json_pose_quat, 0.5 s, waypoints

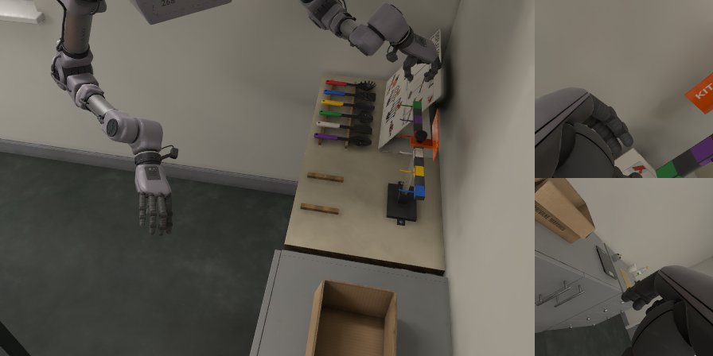R 369 -283 223, 34 -40 -85, 94 4 35, 96, tips 15 -12 123, 26 105 124, 5 106 125, -16 106 122, -40 102 103. L 388 530 367, -13 21 -97, -57 -81 -10, 30, tips 15 -26 124, 23 -70 125, 5 -71 125, -11 -40 66, -27 -38 59. Base. Camera 1154 -419 1148, -60 35 -72, 51 86 -1
{"right": {"position": [0.369, -0.283, 0.223], "rotation": [0.270, 0.691, 0.670, -0.019], "gripper": 0.096, "thumb": [0.015, -0.012, 0.123], "index": [0.026, 0.105, 0.124], "middle": [0.005, 0.106, 0.125], "ring": [-0.016, 0.106, 0.122], "little": [-0.040, 0.102, 0.103]}, "left": {"position": [0.388, 0.530, 0.367], "rotation": [0.080, -0.947, 0.295, 0.094], "gripper": 0.030, "thumb": [0.015, -0.026, 0.124], "index": [0.023, -0.070, 0.125], "middle": [0.005, -0.071, 0.125], "ring": [-0.011, -0.040, 0.066], "little": [-0.027, -0.038, 0.059]}, "base": [0.000, 0.000, 0.000]}

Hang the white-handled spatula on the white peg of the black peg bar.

{"right": {"position": [0.368, -0.283, 0.223]}, "left": {"position": [0.281, 0.507, 0.250], "rotation": [0.045, -0.998, 0.020, 0.030], "gripper": 0.032, "thumb": [0.015, -0.023, 0.124], "index": [0.023, -0.071, 0.126], "ring": [-0.011, -0.039, 0.066], "little": [-0.027, -0.038, 0.060]}}
